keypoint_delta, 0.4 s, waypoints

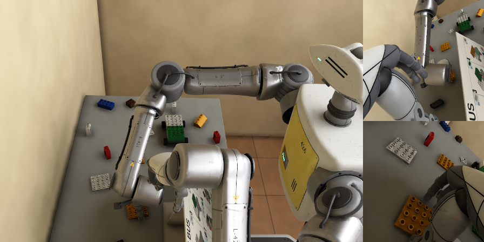R -85 1056 771, 0 100 0, -25 0 97, 44, tips 12 10 132, 16 92 133, 7 47 80, -11 43 71. L 12 706 556, 0 100 0, 48 0 -88, 67, tips 12 -9 134, 25 -92 136, 7 -92 135, -11 -43 71. Base. Camera 1076, 4 66 75, 100 -6 0

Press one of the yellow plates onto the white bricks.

R500508500501501496498501504t500499500i500499500m500501499r500501500 L500500500498500504502500496t500500500i500500500m500500500r500500500 B500500500
